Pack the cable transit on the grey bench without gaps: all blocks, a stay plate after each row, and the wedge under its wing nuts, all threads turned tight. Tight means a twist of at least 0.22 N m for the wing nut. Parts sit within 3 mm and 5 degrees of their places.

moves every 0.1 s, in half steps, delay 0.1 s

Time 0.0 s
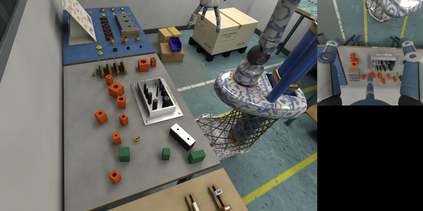C549 R564590467500600500487500401142t500418647i571541647m429541647e643537456

hold
B502500503
B508501510
B516503520
B523504529
B530505538
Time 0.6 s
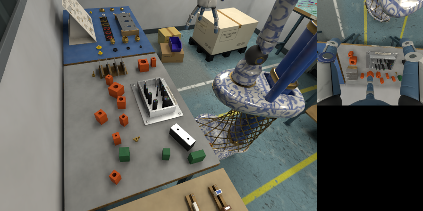C549 R559590463500600500491500400142t500418647i571541647m429541647e640537455

B536506545
B540507550
B543508555
B544509557
B545509557
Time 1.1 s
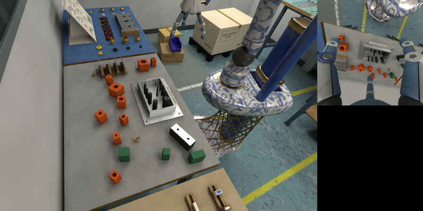C549 R538590442500600500509500400142t500418647i571541647m429541647e620537450

B544509556
B542508553
B537507548
B532506542
B526504533
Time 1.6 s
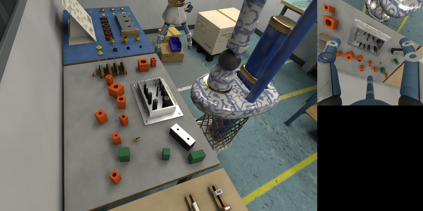C549 R521590418500600500527500404142t500418647i571541647m429541647e598537439

B520503524
B512502515
hold
hold
hold
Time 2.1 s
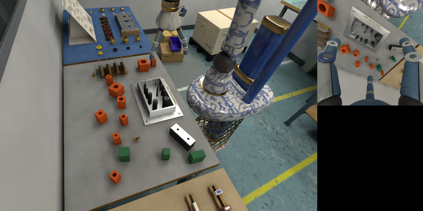C549 R515590407500600500534500406142t500418647i571541647m429541647e590537434

hold
hold
hold
R482512504500518500500
R461524508500536500500t500503500i498499500m502499500
